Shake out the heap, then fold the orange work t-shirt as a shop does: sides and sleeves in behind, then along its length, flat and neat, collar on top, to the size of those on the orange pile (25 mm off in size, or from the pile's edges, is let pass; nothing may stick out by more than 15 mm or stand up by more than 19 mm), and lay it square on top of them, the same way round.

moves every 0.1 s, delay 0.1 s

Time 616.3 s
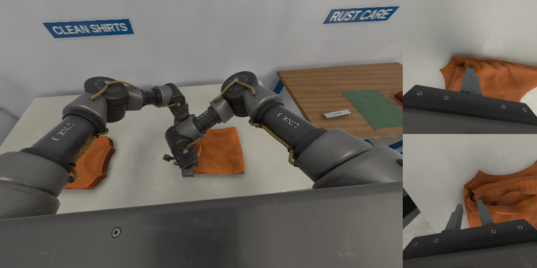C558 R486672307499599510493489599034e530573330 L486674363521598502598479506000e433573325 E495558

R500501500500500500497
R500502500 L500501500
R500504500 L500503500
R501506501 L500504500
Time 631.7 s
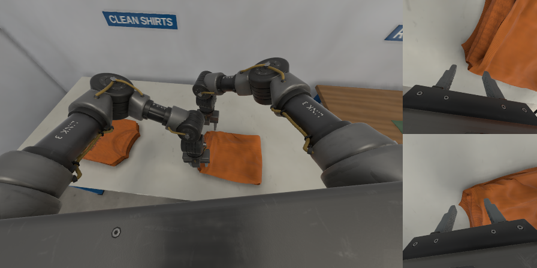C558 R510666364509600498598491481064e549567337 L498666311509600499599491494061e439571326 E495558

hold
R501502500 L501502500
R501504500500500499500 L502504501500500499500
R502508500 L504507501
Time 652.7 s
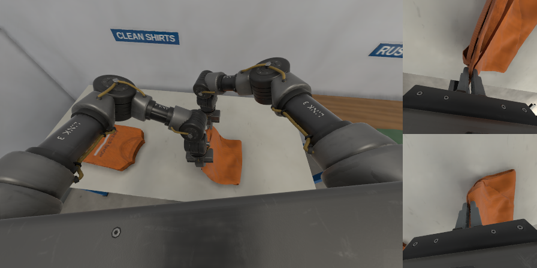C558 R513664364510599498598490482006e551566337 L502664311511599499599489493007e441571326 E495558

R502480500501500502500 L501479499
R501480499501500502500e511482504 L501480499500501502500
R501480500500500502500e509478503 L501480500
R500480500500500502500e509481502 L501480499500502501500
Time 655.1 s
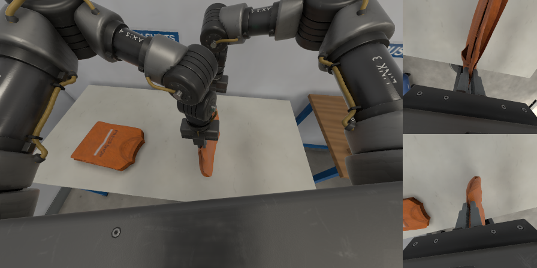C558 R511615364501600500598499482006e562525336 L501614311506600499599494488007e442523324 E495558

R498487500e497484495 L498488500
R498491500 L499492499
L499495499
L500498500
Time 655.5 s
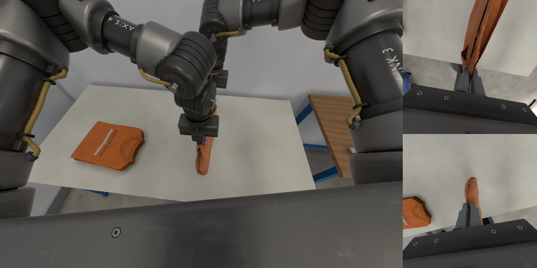C558 R511610365501600500598499482006e561521335 L501610311506600499599494489007e441520324 E495558

hold
R500500500
hold
hold
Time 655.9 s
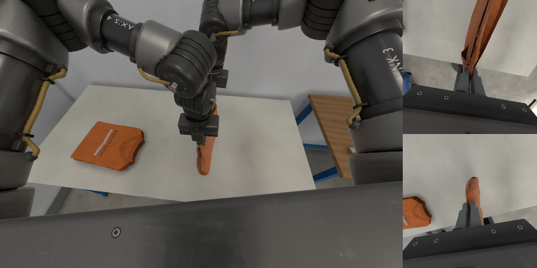C558 R511611365501600500598499482006e560521335 L500610311506600499599494489007e440520324 E495558

hold
hold
hold
hold
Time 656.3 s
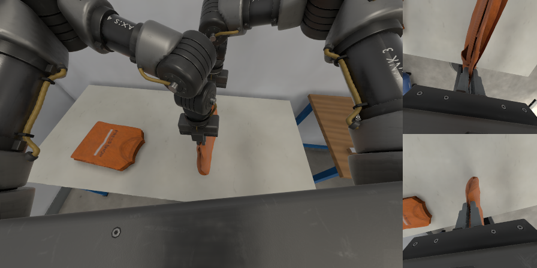C558 R511611365501600500598499482006e561521335 L500610311506600499599494489007e441520324 E495558

hold
hold
hold
B500500501
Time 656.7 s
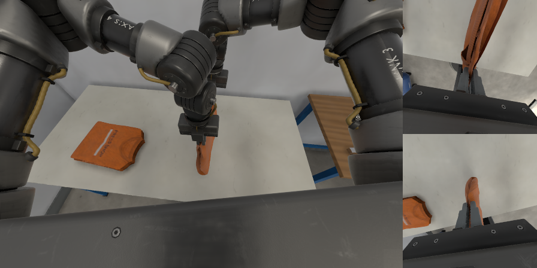C558 R511611365501600500598499482006e561521335 L500610311506600499599494489007e441520324 E495558

hold
B500500503
B500500504
B500500505
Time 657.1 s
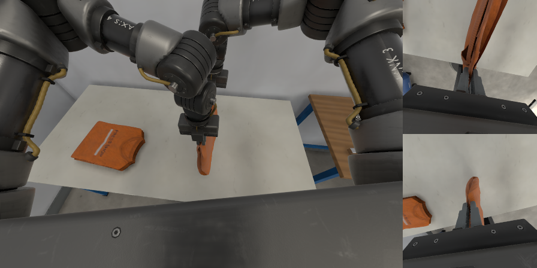C558 R511611365501600500598499482006e560521335 L500610311506600499599494489007e440520324 E495558

B500500506
B500500507
B500500508
B500500508
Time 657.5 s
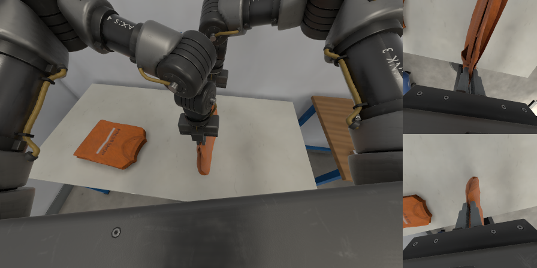C558 R511611365501600500598499482006e561521335 L500610311506600499599494488007e441520324 E495558

B500500510
B500500511
B500500512
B500500512
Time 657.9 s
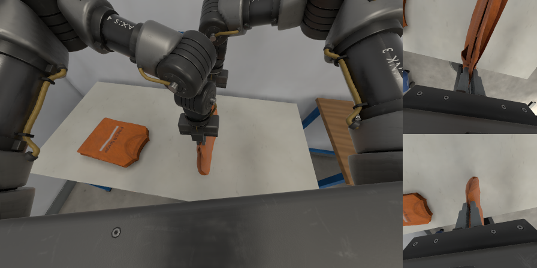C558 R511611365501600500598499482006e560521335 L500610311506600499599494488007e441520324 E495558

B500500513
B500500514
B500500515
B500500516
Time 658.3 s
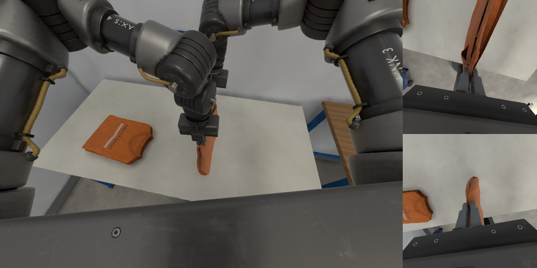C558 R511611365501600500598499482006e560521335 L500610311506600499599494488007e440520324 E495558

B500500517
B500500518
B500500519
B500500519
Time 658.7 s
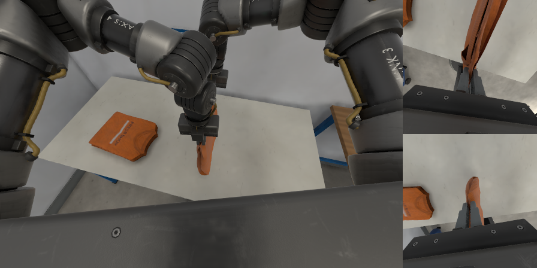C558 R511611365501600500598499482006e560521335 L500610311506600499599494488007e441520324 E495558

B500500520
B500500520
B500500521
B500500522
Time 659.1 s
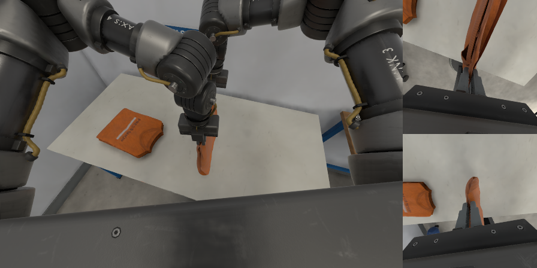C558 R511611365501600500598499482006e560521335 L500610311506600499599494488007e441520324 E495558

B500500523
B500500523
B500500523
B500500524
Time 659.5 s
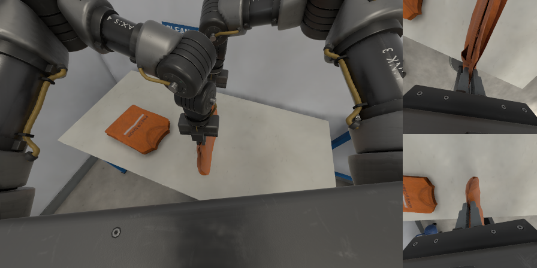C558 R511611365501600500598499482006e561521335 L500610311506600499599494488007e441520324 E495558

B500500524
B500500525
B500500525
B500500526
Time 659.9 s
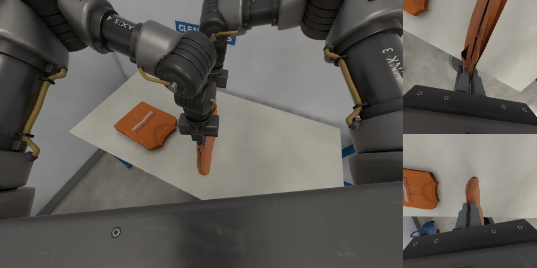C558 R511611365501600500598499482006e560521335 L500610311506600499599494488007e441520324 E495558

B500500526
B500500526
B500500526
B500500527
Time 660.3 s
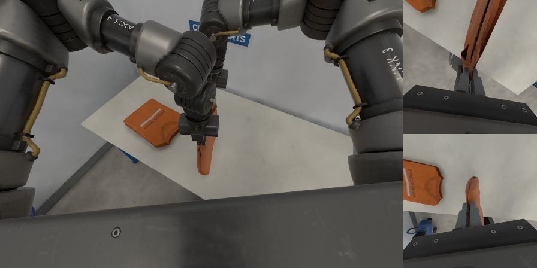C558 R511611365501600500598499482006e561521335 L500610311506600499599494488007e441520324 E495558

B500500527
B500500527
B500500526
B500500526
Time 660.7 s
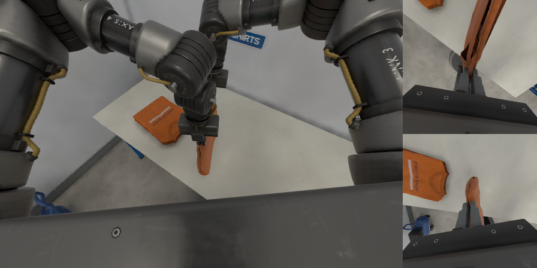C558 R511611365501600500598499482006e561521335 L500610311506600499599494488007e441520324 E495558

B500500526
B500500527
B500500527
B500500527
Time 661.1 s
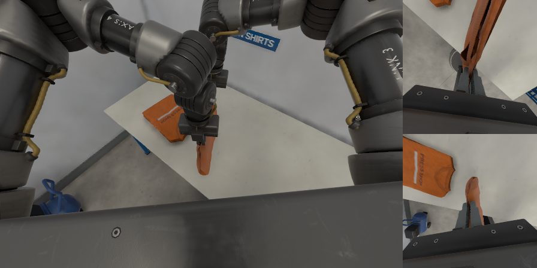C558 R511611365501600500598499482006e560521335 L500610311506600499599494488007e440520324 E495558

B500500526
B500500525
B500500526
B500500526
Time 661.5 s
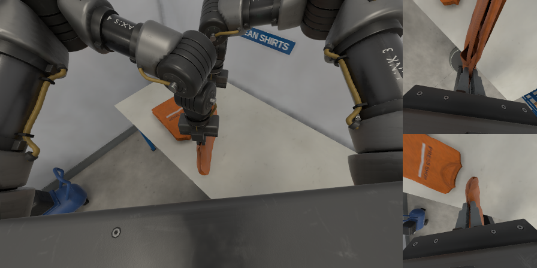C558 R511611365501600500598499482005e561521335 L500610311506600499599494488007e441520324 E495558

B500500525
B500500524
B500500524
B500500524
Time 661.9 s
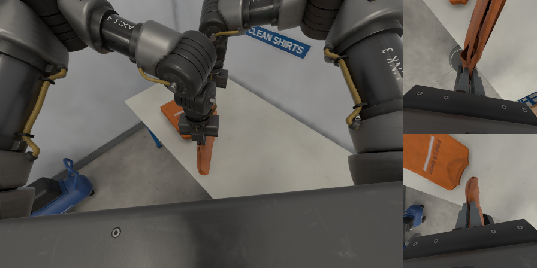C558 R511611365501600500598499482005e561521335 L500610311506600499599494488007e441520324 E495558

B500500523
B500500523
B500500522
B500500522
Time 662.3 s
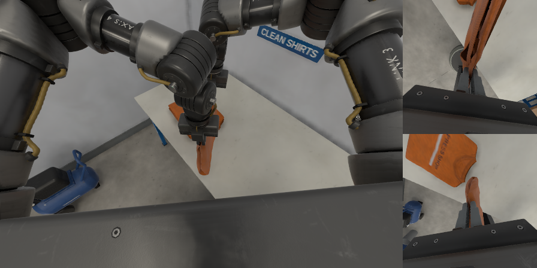C558 R511611365501600500598499482005e561521335 L500610311506600499599494488007e441520324 E495558

B500500521
B500500520
B500500519
B500500519
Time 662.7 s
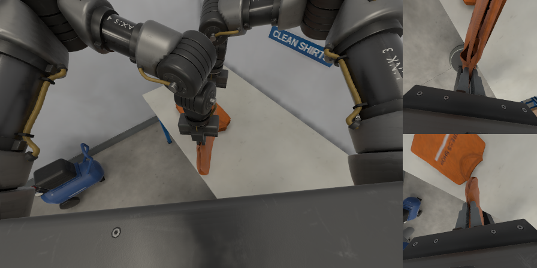C558 R511611365501600500598499482005e561521335 L500610311506600499599494488007e441520324 E495558

B500500518
B500500517
B500500516
B500500516
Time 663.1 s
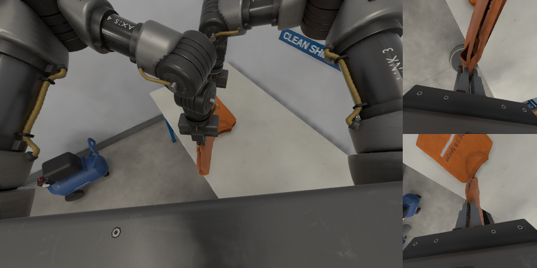C558 R511611365501600500598499482005e561521335 L500610311506600499599494488007e441520324 E495558

B500500515
B500500514
B500500512
B500500512
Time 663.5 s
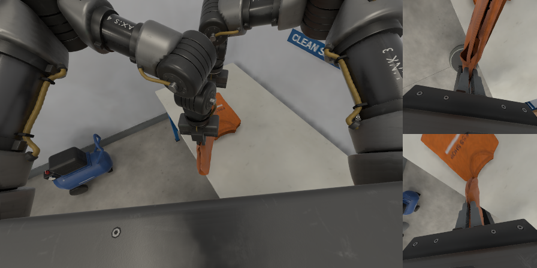C558 R511611365501600500598499482005e561521335 L500610311506600499599494488007e441520324 E495558

B500500511
B500500510
B500500509
B500500508
